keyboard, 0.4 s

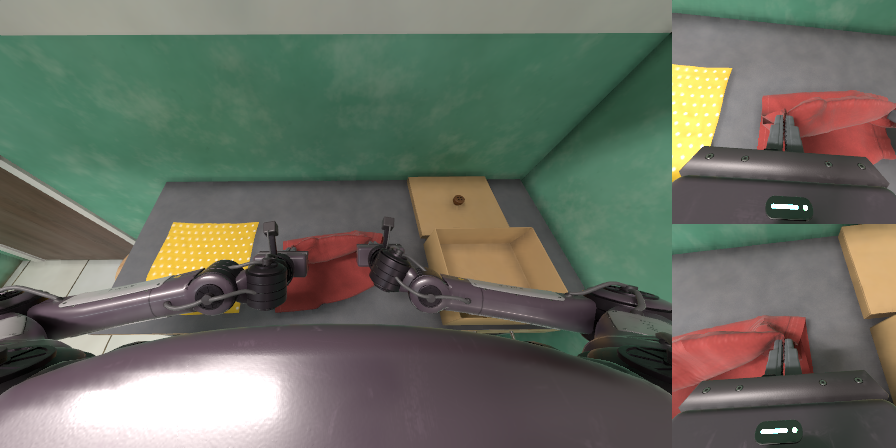R 109 587 290, 0 76 65, 100 0 0, 3. L -118 539 247, 0 77 64, 100 0 0, 3. Base. Head 0 58. Camera 671, 0 85 53, 100 0 0

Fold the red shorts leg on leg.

R> f17 s19 x1 L> f32 s34 x1
